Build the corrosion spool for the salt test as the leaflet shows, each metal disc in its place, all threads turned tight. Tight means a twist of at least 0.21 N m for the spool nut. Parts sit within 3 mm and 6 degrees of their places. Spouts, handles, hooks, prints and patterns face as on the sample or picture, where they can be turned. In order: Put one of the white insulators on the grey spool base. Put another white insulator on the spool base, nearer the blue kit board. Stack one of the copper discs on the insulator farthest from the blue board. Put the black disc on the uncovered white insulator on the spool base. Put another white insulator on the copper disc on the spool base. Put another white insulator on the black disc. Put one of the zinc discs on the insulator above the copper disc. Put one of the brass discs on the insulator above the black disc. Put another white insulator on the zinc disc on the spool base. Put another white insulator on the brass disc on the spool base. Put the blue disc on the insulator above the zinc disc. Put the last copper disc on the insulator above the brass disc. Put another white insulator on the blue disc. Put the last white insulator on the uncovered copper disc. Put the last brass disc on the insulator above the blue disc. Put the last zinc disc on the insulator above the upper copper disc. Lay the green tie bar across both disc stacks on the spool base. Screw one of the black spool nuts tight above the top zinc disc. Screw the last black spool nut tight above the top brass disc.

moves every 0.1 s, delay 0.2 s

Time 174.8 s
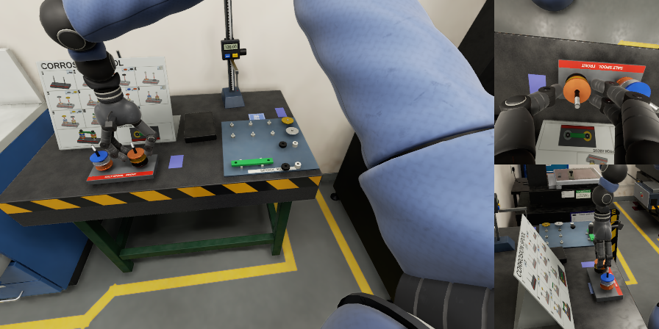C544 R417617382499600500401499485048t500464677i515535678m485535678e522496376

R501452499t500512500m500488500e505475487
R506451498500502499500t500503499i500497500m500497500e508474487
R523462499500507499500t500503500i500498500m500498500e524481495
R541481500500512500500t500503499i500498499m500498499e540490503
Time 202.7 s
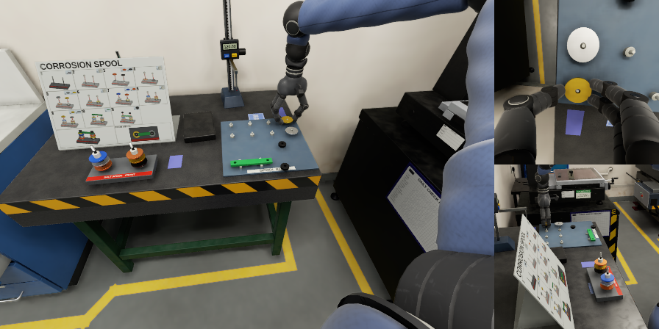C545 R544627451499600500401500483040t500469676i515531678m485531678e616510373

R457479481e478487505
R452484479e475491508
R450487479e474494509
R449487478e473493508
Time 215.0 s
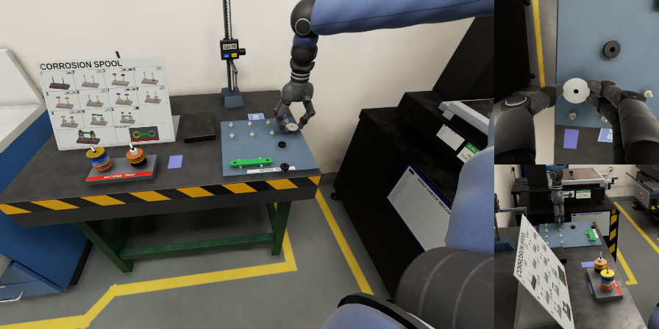C544 R542623431500600500401500483040t500465676i515528678m485528678e625509367

R447485482e467487512
R448486482e467490512
R448486482e466491512
R447485482500501501500e464490511
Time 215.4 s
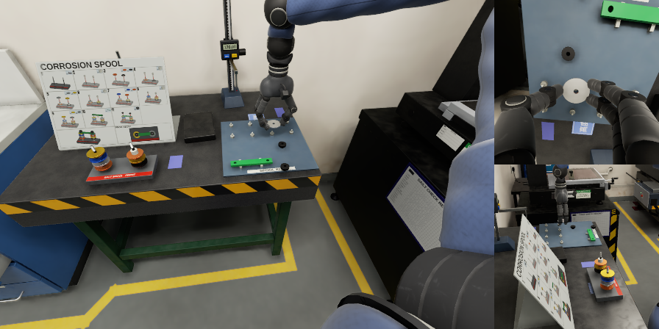C544 R522617424500600500401500483040t500465676i515528678m485528678e612502372

R447486482e463490510
R448487482e462492510
R447486482e461492509
R448486482e460493508
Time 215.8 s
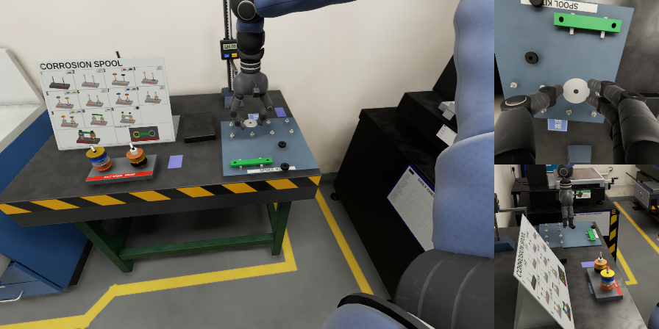C544 R500611417500600500401500484040t500465676i515528678m485528678e595497375

R448485481e459493507
R448486482e458493505
R448487482e457494504
R447487481e456495503
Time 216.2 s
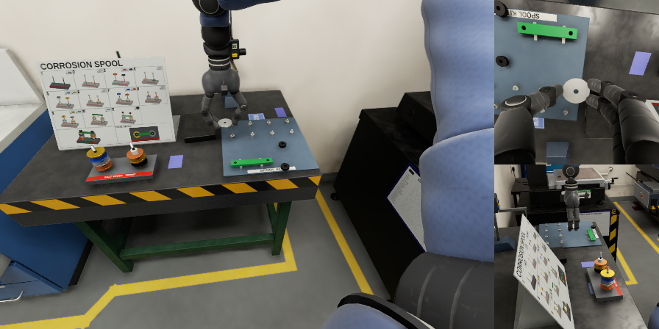C544 R479606409500600500401500484040t500465676i515528678m485528678e578493378

R447486482e455492500
R447486482e451482492
R447485482e451481489
R448486481e453489492
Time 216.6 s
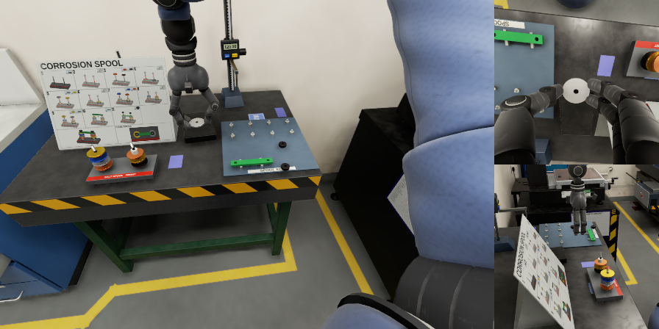C544 R457601402500600500401500484040t500465676i515528678m485528678e558487376

R448489482e454497495
R448493482e453501496
R449499483e454505496
R453505483
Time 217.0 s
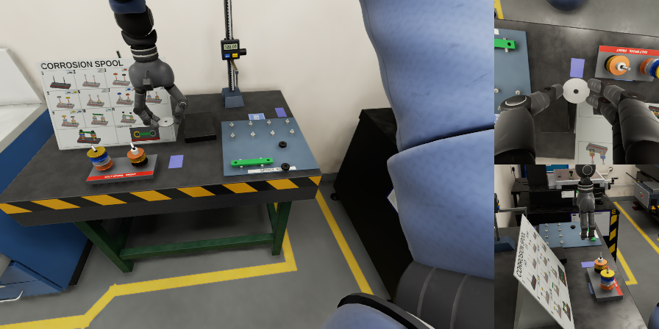C544 R433596394500600500401500484040t500465676i515528678m485528678e538483373

R464508487
R475506491501501501500
R488502495
R496500497
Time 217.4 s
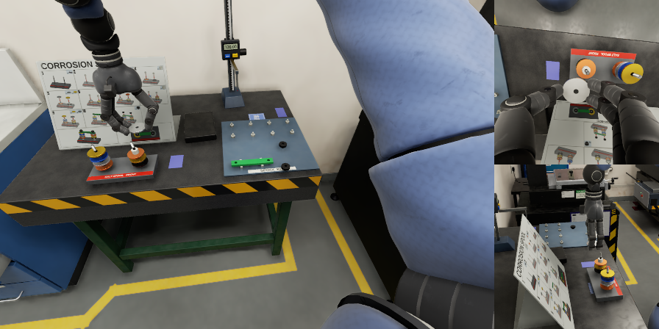C544 R418599389500600500401500484040t500465676i515528678m485528678e524486371

R500499499500500500500
hold
hold
R499501490
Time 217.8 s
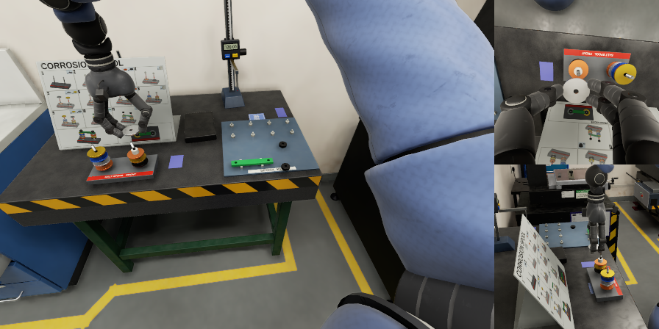C544 R416599388500600500401500485040t500465676i515528678m485528678e523487371

R499503482
R499505482
R499507487e498504502
R500508493e498505502
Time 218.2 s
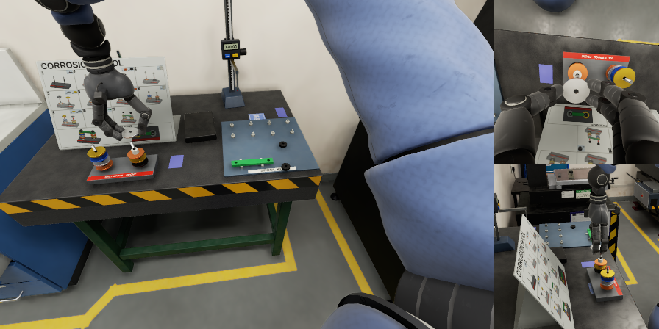C544 R416601384500600501401500485040t500465676i515528678m485528678e523487371

R500508497e498506503
R500507499e498507504
R499507499e498507504
R499510498e498509504
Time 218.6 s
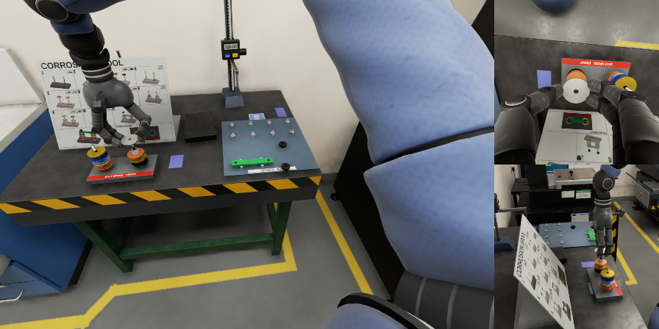C544 R416604382500600501401500485040t500465676i515528678m485528678e522489372

R499514498e497511505
R500514499e497510505
R500511499t500507498i500494498m500495499
R500505499t500502500i500498500m500498500
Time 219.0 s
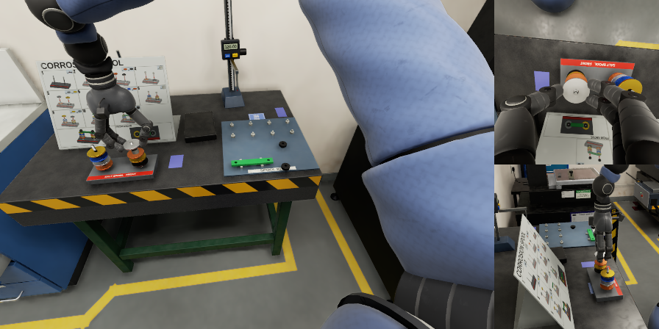C544 R416610382500600500401500485040t500465676i515528678m485528678e522492374

Rt500499500i500501500m500501500
Rt500498500i500502500m500502500
Rt500498500i500503500m500503500
hold
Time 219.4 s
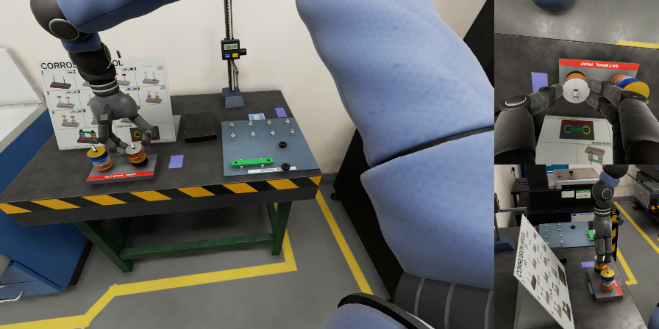C544 R416612382500600500401500485044t500463676i515530678m485530678e521493374

Rt500499500
Rt500501500i500504500m500504500
hold
hold
hold
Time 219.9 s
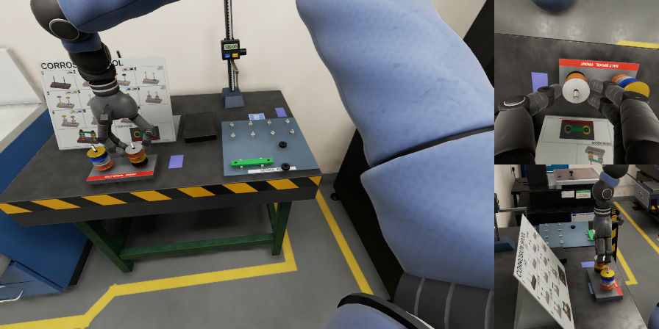C544 R416612382500600500401500485048t500463676i515534678m485534678e521493374

hold
R500483499t500504500i500496500m500496500
R502467499500499500500i500495500m500495500
R512457499500495500500t500504500e515476490
R523461499500489500500t500504500i500495500m500495500e524475491
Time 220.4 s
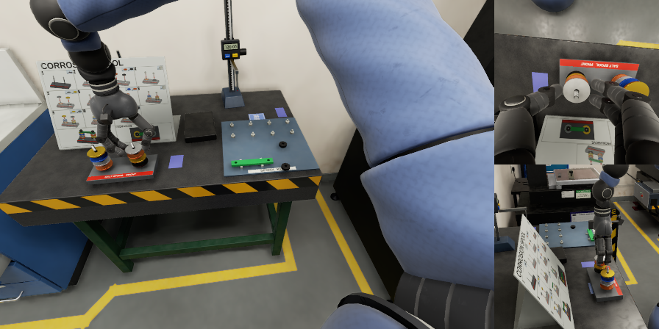C544 R416608382500600500401500485045t500465676i515533678m485533678e523489373

R539477501500481500500t500504500i500496500m500495500e537481496
R551495501500475499500t500504500e546489501
R556507502500472499500t500502500m500498500e549495503
R556512502499472499500t500502500i500499500e549497503
